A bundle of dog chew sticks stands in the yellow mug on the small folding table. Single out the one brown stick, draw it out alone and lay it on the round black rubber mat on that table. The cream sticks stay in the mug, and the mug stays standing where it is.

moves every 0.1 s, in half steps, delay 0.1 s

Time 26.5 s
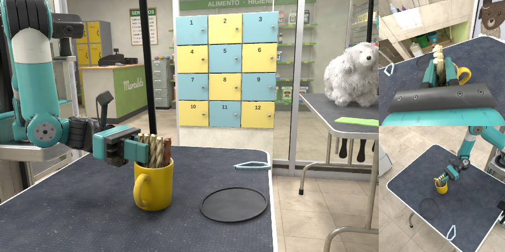C513 R478545395587511452452499412018e413477420

R500500500500500500504
hold
hold
hold
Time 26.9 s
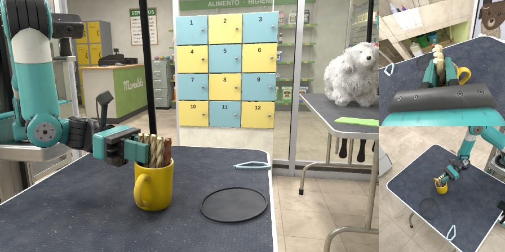C513 R478545395587510452452500412018e413477420

hold
hold
hold
hold
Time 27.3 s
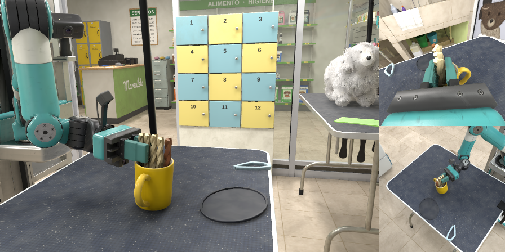C513 R478545395587510452452499412018e413477420

hold
hold
hold
hold
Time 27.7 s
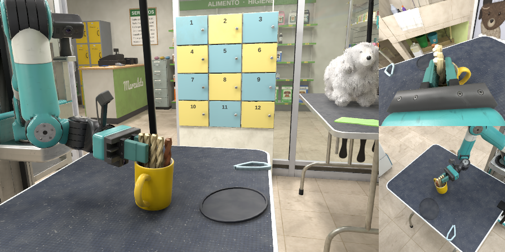C513 R478545395587510452452500412018e413477420

hold
R500502500500500500500
hold
hold
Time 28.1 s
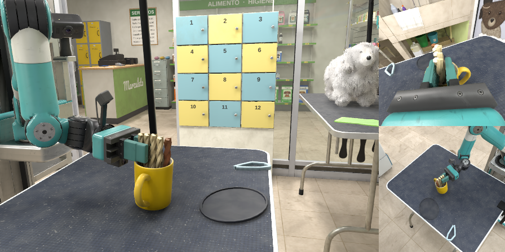C513 R478545395588510453452500412018e413477420

hold
R502500499
hold
hold
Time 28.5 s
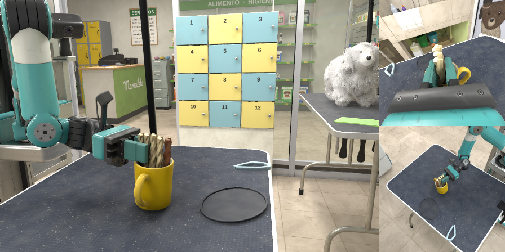C513 R478545395587510452452500412018e413477420

hold
hold
hold
hold
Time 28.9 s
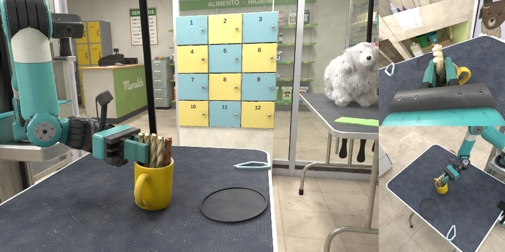C513 R478545395587510453452500412018e413477420

hold
hold
hold
hold
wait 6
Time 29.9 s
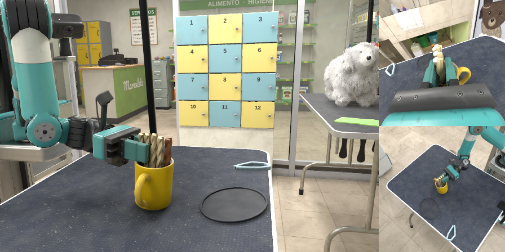C513 R478545395588510453453500412018e413477420

hold
hold
hold
hold
hold
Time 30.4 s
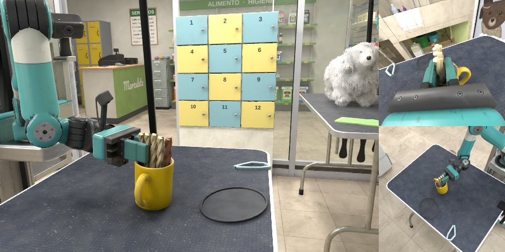C513 R478545395588510453453501412018e413477420

hold
R500500500500500500504
hold
hold
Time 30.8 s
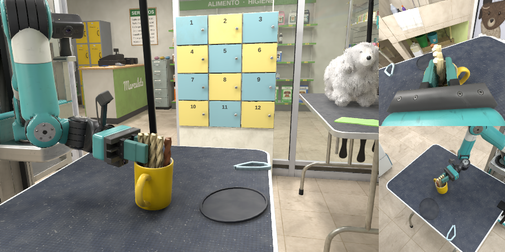C513 R478545395587510453452500412019e413477420

hold
hold
hold
hold
R502500499500500500506
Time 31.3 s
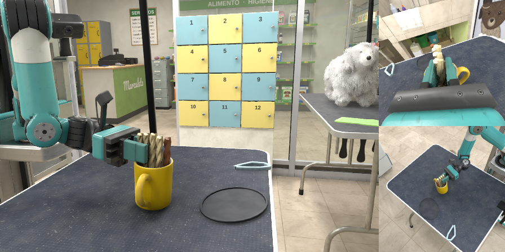C513 R478545395587511453452500412019e413477420

hold
hold
hold
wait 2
R501502502500500500509
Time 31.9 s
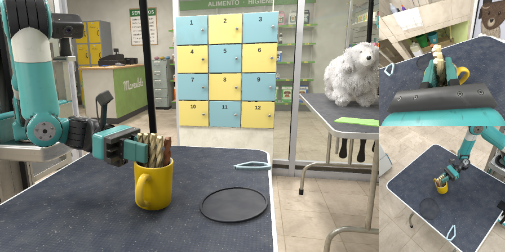C513 R478545395587511452452500412019e413477421

hold
hold
R502500499500500500509
hold
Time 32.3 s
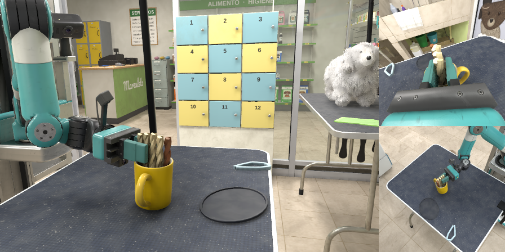C513 R478545395587511452452500412019e413477420

hold
hold
hold
hold
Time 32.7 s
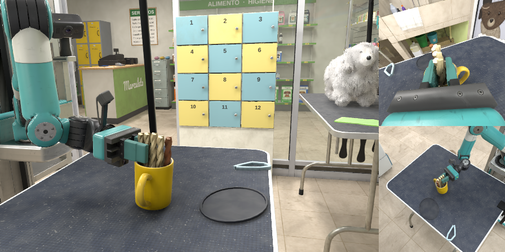C513 R478545395587511452452499412019e413477421

hold
hold
hold
hold
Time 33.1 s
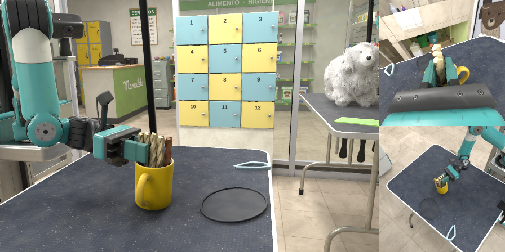C513 R478545395587510452452500412019e413477421

hold
R500500500
R500500500500500500497
hold
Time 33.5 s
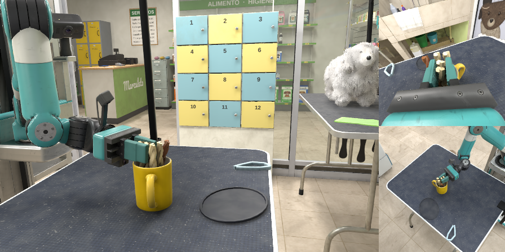C513 R478545395587510452452499412018e413477421

hold
hold
hold
hold
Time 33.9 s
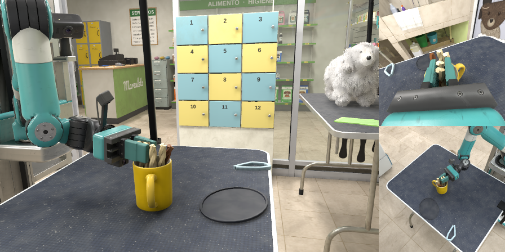C513 R478545395587510452452500412016e413477420

R498500501500500500512
R496498501
R496486501
R499470503501498502500
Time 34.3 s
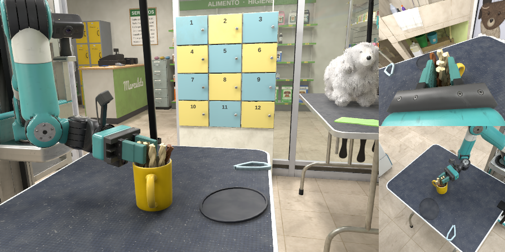C513 R478545395587511452452500412028e413477420

R501456504505496507500
R503454503507496514500
R501452504511496524500
R499458503515498531504
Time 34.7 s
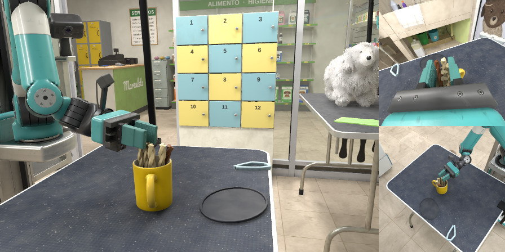C513 R478537396588518455455499411028e408465432

R493464505518498532500
R492470507516498534509
R486476514516496534500
R484482521516496534509
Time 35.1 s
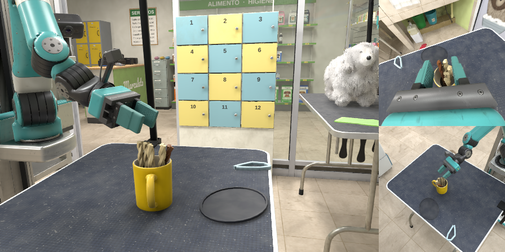C513 R477529398581545461457499410041e398452455

R478494523516496533500
R478500527515496531506
R479506524512496523500
R484506521508498516500
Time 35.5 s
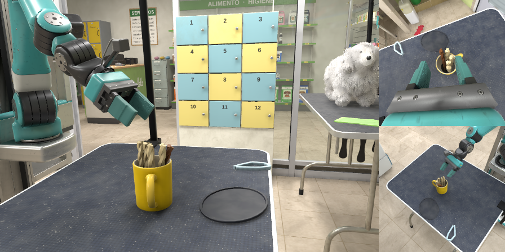C513 R472528403570564469460500408056e394449461

R491506510
hold
R500502500
hold
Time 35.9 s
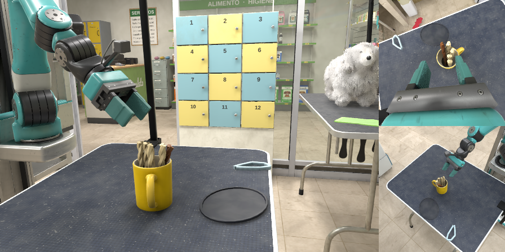C513 R471529404568567470460500408056e394449462

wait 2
Re502494495
R500502500e507488491
Re511482488
Re512478485
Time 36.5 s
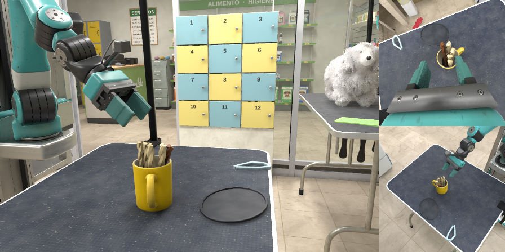C513 R471529404568567470460500408056e394448462

Re515474482
Re517470477
Re519468474
Re520468474
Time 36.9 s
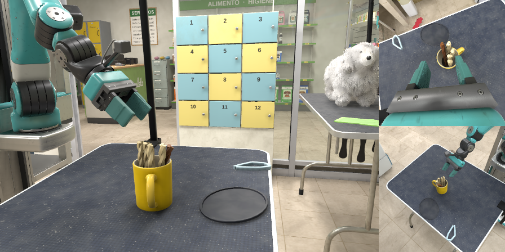C513 R471529404568567470460500408056e398441457

Re520470474
Re520470474
Re520472474
Re519476476
